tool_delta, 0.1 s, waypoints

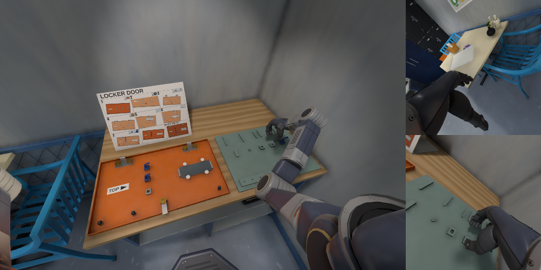R 351 571 527, -1 100 0, -28 0 96, 35, tips 15 22 125, 24 71 125, 6 72 125, -10 40 66, -21 39 60. L -607 445 -121, 0 100 0, 97 0 -25, 96, tips 15 12 123, 21 -106 124, 4 -106 125, -13 -107 122, -28 -104 102. Base. Camera 668, 0 73 68, 100 0 0

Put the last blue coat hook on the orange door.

R449496520500500498501t500500500i500501500m500501500r500499500l501500499 L500500500500500500500 B500500500
